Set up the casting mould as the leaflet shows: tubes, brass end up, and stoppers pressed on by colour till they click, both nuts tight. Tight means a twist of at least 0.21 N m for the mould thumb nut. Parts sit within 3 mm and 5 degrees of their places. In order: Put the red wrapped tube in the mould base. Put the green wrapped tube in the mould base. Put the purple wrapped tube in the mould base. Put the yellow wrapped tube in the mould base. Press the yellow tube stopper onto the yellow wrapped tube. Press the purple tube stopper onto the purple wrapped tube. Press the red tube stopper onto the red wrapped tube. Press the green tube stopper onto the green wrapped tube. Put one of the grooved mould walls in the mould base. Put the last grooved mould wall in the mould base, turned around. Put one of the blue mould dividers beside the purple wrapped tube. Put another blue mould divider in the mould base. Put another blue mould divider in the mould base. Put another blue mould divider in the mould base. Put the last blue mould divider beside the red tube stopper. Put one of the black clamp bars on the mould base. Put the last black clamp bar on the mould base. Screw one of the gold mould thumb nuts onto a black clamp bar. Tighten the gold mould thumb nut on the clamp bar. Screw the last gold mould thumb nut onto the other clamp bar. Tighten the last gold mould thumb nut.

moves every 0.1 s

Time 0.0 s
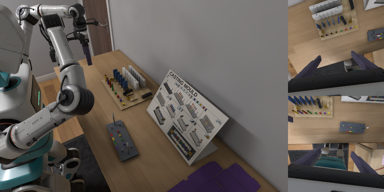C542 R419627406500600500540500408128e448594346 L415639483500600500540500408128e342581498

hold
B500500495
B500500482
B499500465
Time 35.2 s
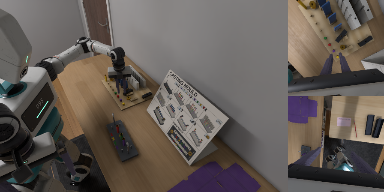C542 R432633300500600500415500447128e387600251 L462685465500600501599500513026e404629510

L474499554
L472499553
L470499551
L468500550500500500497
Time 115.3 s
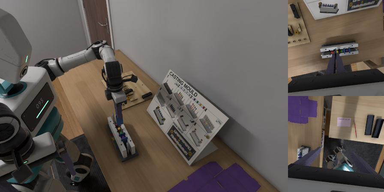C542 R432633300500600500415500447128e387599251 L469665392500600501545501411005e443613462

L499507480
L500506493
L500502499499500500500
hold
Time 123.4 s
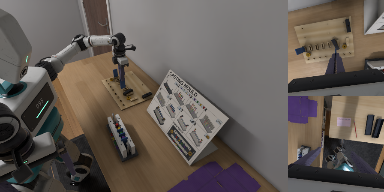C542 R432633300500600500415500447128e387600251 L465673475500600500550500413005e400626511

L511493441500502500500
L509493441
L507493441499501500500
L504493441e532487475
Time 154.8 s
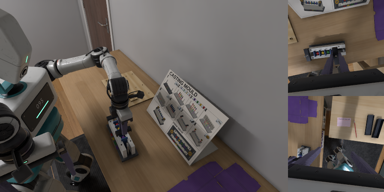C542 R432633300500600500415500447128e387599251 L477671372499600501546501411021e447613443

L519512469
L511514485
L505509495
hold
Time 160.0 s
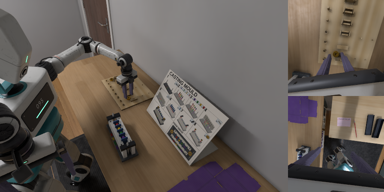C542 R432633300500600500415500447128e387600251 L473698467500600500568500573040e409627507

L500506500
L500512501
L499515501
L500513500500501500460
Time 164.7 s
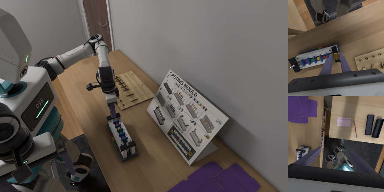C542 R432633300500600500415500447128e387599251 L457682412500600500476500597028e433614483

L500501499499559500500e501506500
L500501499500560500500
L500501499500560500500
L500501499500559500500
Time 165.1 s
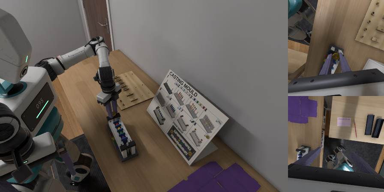C542 R432633300500600500415500447128e387600251 L457682411500600500561500579028e434617483

L500501499500559500500e501504500
L500501499500559500500
L500501499500559500500
L500501499500559500500
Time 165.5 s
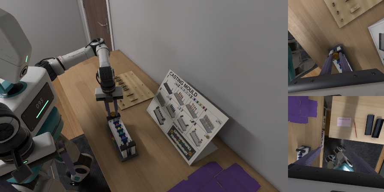C542 R432633300500600500415500447128e387599251 L457682411500600500600500502028e434619483

L500501499500560500500e501503499
L500501499500560500500
L500501499500559500500
L500501499500559500500
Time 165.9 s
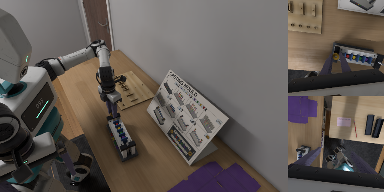C542 R432633300500600500415500447128e387600251 L457683411500600500563500423028e435621483

L500501499500559500500
L500501500500559500500e500503501
L500501500500559500500
L500501500500559500500
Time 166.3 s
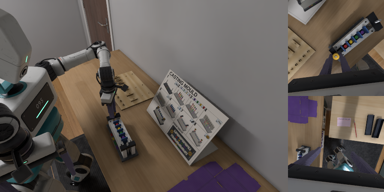C542 R432633300500600500415500447128e387599251 L457683412500600500478500402028e435623483

L500501500500558500500
L500501500500558500500e501501498
L500501500500555500514
L500501500500534500509
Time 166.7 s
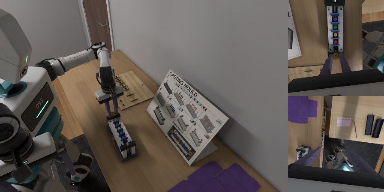C542 R432633300500600500415500447128e387599251 L457683412500600500414500449028e435625483

L500501500500512500500
hold
hold
hold
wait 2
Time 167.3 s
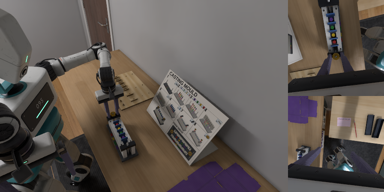C542 R432633300500600500415500447128e387599251 L457683412500600500412500453037e435625483

L500500500500475500500
L500499499500450500500
L500499499500442500500
L500500500500442500500e499494500
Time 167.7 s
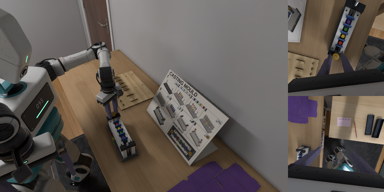C542 R432633300500600500415500447128e387599251 L457683411500600500453500412037e435625483

L500500500500442500500
L500500500500442500500
L500500500500441500500
L500500500500441500500e499494500
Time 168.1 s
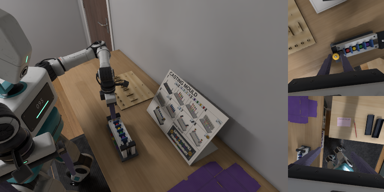C542 R432633300500600500415500447128e387600251 L457683411500600500540500408037e435623483

L500500500499442500500
L500500500499442500500
L500500500500442500500
L501500500500442500500e499492499
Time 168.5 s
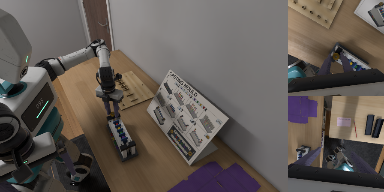C542 R432633300500600500415500447128e387600251 L457683411500600500596500474037e435621483

L500500500500442500500
L500500500500442500500
L500500500500442500500
L500500500500442500500
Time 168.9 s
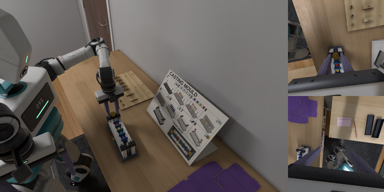C542 R432633300500600500415500447128e387600251 L457683411500600500581500558037e434618483

L500500500500442500500e498492500
L500500500500442500500
L500499499500442500500
L500500500500442500500
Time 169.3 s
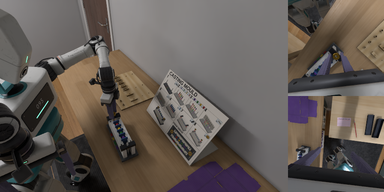C542 R432633300500600500415500447128e387600251 L457683411500600500506500600037e434615483

L500500500500441500500
L500500500500441500500e498491500
L500500500500442500500
L500500500500446500487
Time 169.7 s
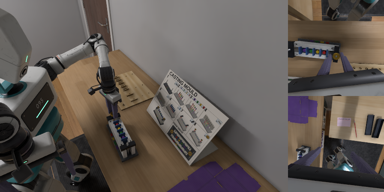C542 R432633300500600500415500447128e387599251 L457683411500600500425500567037e433612483

L500500500500467500500
L500499500500489500500
hold
hold
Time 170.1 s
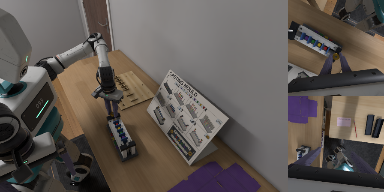C542 R432633300500600500415500447128e387599251 L457683411500600500409500542028e433612483

hold
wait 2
L500500500500525500500
L500500500500550500500
L501500500500558499500e501505500
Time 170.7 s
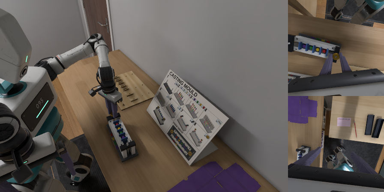C542 R432633300500600500415500447128e387599251 L457683411500600500431500572028e433613483

L501500500500558499500
L501500500500558500500
L501500499500559500500
L501500499500559500500e501503500
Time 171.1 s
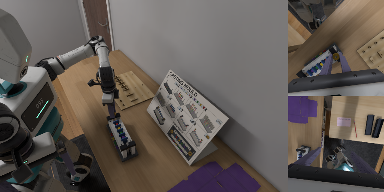C542 R432633300500600500415500447128e387600251 L457683412500600500513500599028e434616483

L501500499500559500500
L501500499499558500500
L501500499499558500500
L501500499499559499500
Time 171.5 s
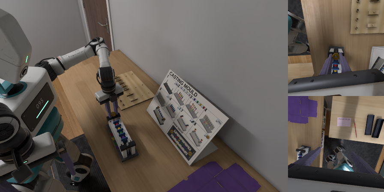C542 R432633300500600500415500447128e387600251 L457683412500600500585500552028e434619483

L500500499500559499500e501503499
L500500499500559500500
L500500499500559500500
L500500499499558500500
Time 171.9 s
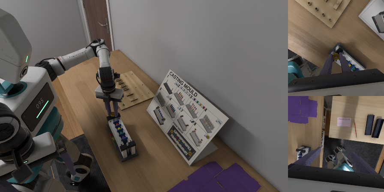C542 R432633300500600500415500447128e387599251 L457683412500600500597500476028e435621483

L500500499500558500500e501503499
L500500499500559500500
L500500499500559500500
L500500499500559500500
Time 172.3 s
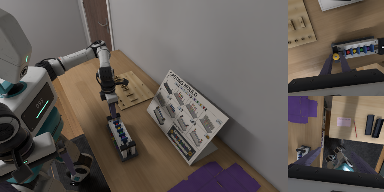C542 R432633300500600500415500447128e387599251 L457683412500600500531500405028e435623483

L500500499500559500500e501501498
L500500499500559500500
L500500499500558500500
L500500499500558500500
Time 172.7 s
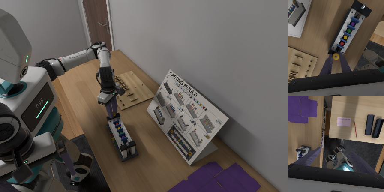C542 R432633300500600500415500447128e387600251 L457683411500600500445500416028e435625483

L500500500500555500515
L500500500500534500509
L500500500500511500500
L500500500500502500500
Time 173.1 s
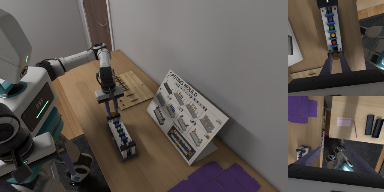C542 R432633300500600500415500447128e387600251 L457683411500600500410500455029e436626483

hold
hold
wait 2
L500500500500475500500e499495501
L500500500500450500500
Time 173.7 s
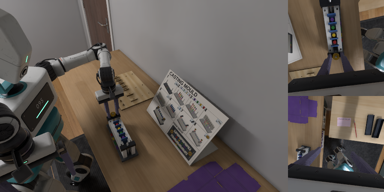C542 R432633300500600500415500447128e387599251 L457683411500600500418500443037e435625483

L500500500500442500500
L500501500500441500500
L500500500500441500500e499494500
L500500500500442500500
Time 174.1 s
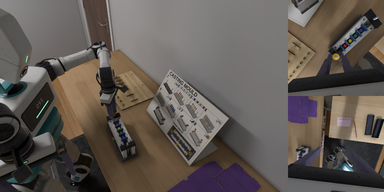C542 R432633300500600500415500447128e387600251 L457683411500600500494500400037e435624483

L500500500500442500500
L500500500500441500500
L500499500499441500500e498492501
L500500499499442500500
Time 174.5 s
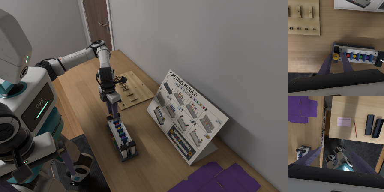C542 R432633300500600500415500447128e387599251 L457683411500600500574500433037e435621483

L500500500500442500500
L500500500500441500500
L500500500500441500500
L500500500499442500500e498494501
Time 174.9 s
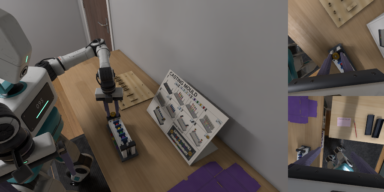C542 R432633300500600500415500447128e387599251 L457683411500600500599500516037e435620483

L500500500499442500500
L500500500500441500500
L500500500500441500500
L500500500500442500500e498492500
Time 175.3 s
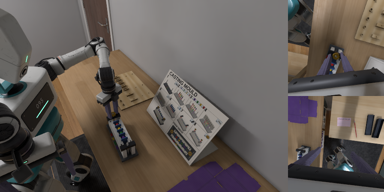C542 R432633300500600500415500447128e387599251 L457683411500600500549500587037e434618483

L500500500500442500500
L500500500500441500500
L500500500500441500500
L500500500500442500500e498492500
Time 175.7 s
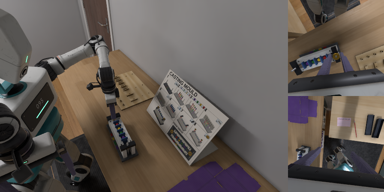C542 R432633300500600500415500447128e387600251 L457683411500600500462500592037e433615483

L500500500500442500500
L500499500500445500487
L500500500500466500500
L500500500500489500500
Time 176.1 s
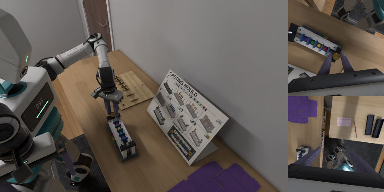C542 R432633300500600500415500447128e387599251 L457683411500600500410500543037e433612483

hold
hold
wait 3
L500500500500525500500
L500500500500550500500
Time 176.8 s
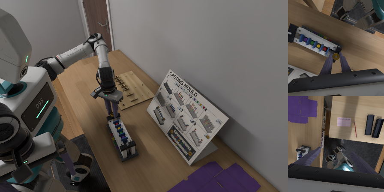C542 R432633300500600500415500447128e387600251 L457683411500600500412500547028e433613483

L500500500500558500500e501504500
L501500500500558500500
L501500499500558500500
L501500499500559500500
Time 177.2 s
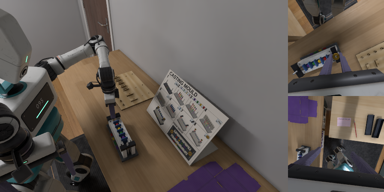C542 R432633300500600500415500447128e387600251 L457683411500600500480500598028e434615483

L501500499500559500500
L501500499500558500500e501503500
L501500499499559499500
L501500499499559499500
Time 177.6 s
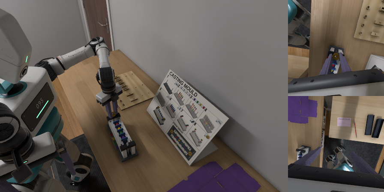C542 R432633300500600500415500447128e387599251 L457683412500600500572500569028e434618483

L501500499500558500500
L500500499500559500500e501503499
L500500499500559500500
L500500499500559500500
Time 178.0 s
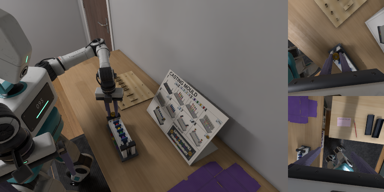C542 R432633300500600500415500447128e387600251 L457683412500600500599500487028e435620483

L500500499500559500500
L500500499500558500500
L500500499500558500500e500502501
L500500499500559500500
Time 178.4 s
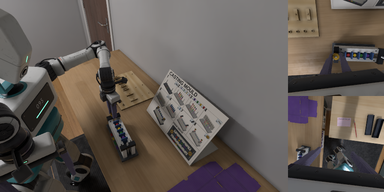C542 R432633300500600500415500447128e387600251 L457683412500600500552500414028e435622483

L500500499500559500500
L500500499500559500500
L500500499500559500500e501503499
L500500499500558500500
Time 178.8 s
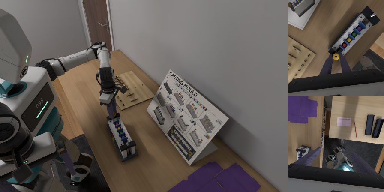C542 R432633300500600500415500447128e387599251 L457683411500600500464500407028e435624483

L500500499500558500500
L500500500500555500515
L500500500500534500509
L500500500500512500500
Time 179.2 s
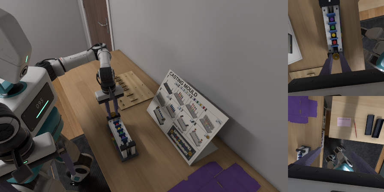C542 R432633300500600500415500447128e387599251 L457683411500600500412500452028e436626483

hold
hold
hold
hold
hold
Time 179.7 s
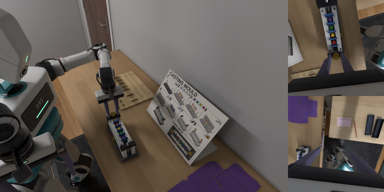C542 R432633300500600500415500447128e387599251 L457683411500600500410500456037e436626483

L500500500500475500500e499495501
L500500500500450500500
L500499500500442500500
L500500500500441500500
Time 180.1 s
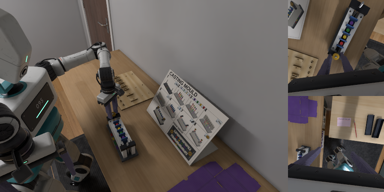C542 R432633300500600500415500447128e387599251 L457683411500600500450500413037e435625483

L500500500500441500500e499494500
L500500499500442500500
L500500500500442500500
L500500500499442500500
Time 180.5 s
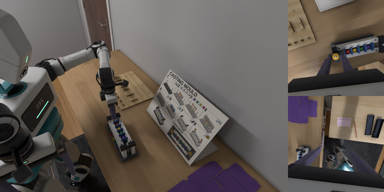C542 R432633300500600500415500447128e387600251 L457683411500600500547500412037e435623483

L500500500499441500500e498494502
L500500500500441500500
L500500500500442500500
L500500500499442500500
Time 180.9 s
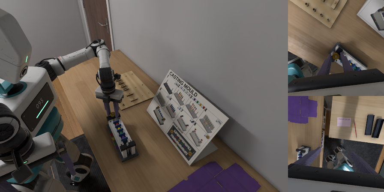C542 R432633300500600500415500447128e387599251 L457683411500600500598500482037e435621483

L500500500499441500500e498494501
L500500500500442500500
L500500500500442500500
L500500500500441500500
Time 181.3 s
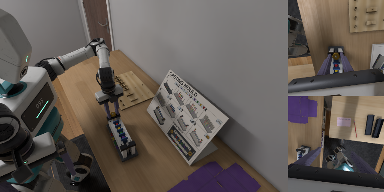C542 R432633300500600500415500447128e387600251 L457683411500600500575500566037e434619483

L500500500500441500500e499493499
L500500500500442500500
L500499500500442500500
L500500500500442500500
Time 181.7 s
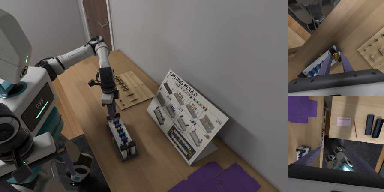C542 R432633300500600500415500447128e387600251 L457683411500600500496500600037e434616483

L500500500500442500500e498492500
L500500500500442500500
L500500500500441500500
L500500500500441500500
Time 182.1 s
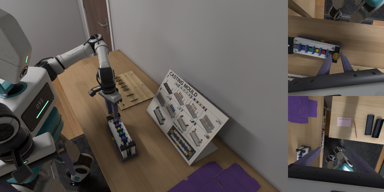C542 R432633300500600500415500447128e387600251 L457683411500600500419500559037e433614483

L500500500500442500500e498491499
L500500500500446500487
L500499500500466500500
hold
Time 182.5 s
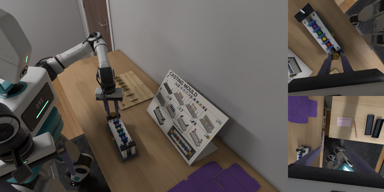C542 R432633300500600500415500447128e387599251 L457683411500600500400500499029e433611482

hold
hold
L500500500500500500500
L500500500500500500495
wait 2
L500500500500525500500
L500500500500550500500
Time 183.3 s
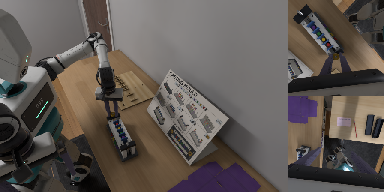C542 R432633300500600500415500447128e387600251 L457683411500600500401500515028e433611482

L500500500500558500500
L500500500500558500500e501505501
L501500500500558500500
L501500500500558500500
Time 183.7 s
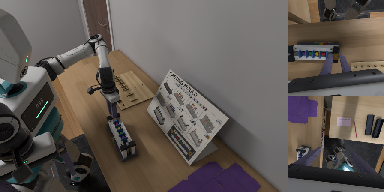C542 R432633300500600500415500447128e387599251 L457683411500600500449500586028e433614483

L501500500500558500500
L501500499500559500500e501504500
L501500499500559500500
L501500499500558500500
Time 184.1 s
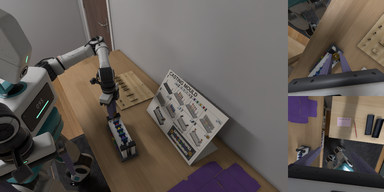C542 R432633300500600500415500447128e387600251 L457683412500600500536500593028e434617483

L501500499499558499500
L501500499499559499500e500504501
L501500499500559500500
L501500499500559500500
